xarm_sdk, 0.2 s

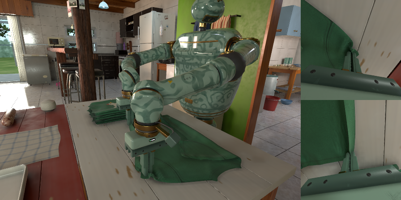R 545 5 14, 0 0 -100, 100 -8 0, 2. L 656 316 14, -1 0 -100, 100 -6 -1, 3. Base. Camera 876 643 338, -55 -79 -29, -82 57 2
right.set_servo_cartesian([544.8, 5.1, 14.5, -180.0, -0.1, 85.3])
right.set_gripper_position(18)
left.set_servo_cartesian([655.8, 316.3, 14.4, -179.6, 0.3, 86.4])
left.set_gripper_position(27)
base.move(0.0, 0.0, 0.0)

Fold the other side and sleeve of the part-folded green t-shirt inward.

right.set_servo_cartesian([543.4, 4.8, 11.0, -179.7, -0.1, 85.3])
right.set_gripper_position(16)
left.set_servo_cartesian([653.4, 317.3, 9.7, -179.2, 0.2, 86.4])
base.move(0.0, 0.1, 0.0)
